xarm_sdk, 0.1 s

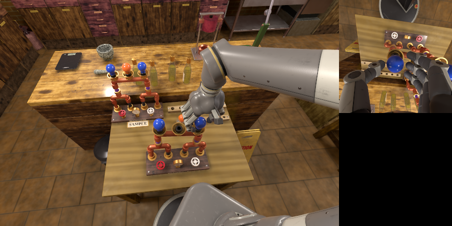R 340 264 403, 0 0 -100, -67 74 0, 55, tips 0 -40 176, 30 37 178, 0 38 178, -30 37 178. Base. Head 32 55. Camera 1 195 922, 48 30 -82, 53 -85 0
arm.set_servo_cartesian([340.2, 263.8, 402.7, 179.9, 0.1, -137.8])
arm.set_gripper_position(307)
arm.move_thumb(0.0, -40.2, 176.0)
arm.move_index(30.3, 36.9, 177.7)
arm.move_middle(0.0, 38.1, 178.1)
arm.move_ring(-30.3, 37.5, 177.6)
base.move(0.0, 0.0, 0.0)
head.move(32.3, 55.3)

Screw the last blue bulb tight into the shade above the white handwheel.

arm.set_servo_cartesian([339.8, 263.5, 403.1, 180.2, 0.0, -111.3])
arm.set_gripper_position(305)
arm.move_thumb(0.0, -40.3, 175.2)
arm.move_index(30.3, 36.8, 177.6)
arm.move_middle(0.0, 37.8, 178.1)
arm.move_ring(-30.3, 37.6, 177.6)
base.move(0.1, 0.0, 0.0)
head.move(32.1, 55.3)
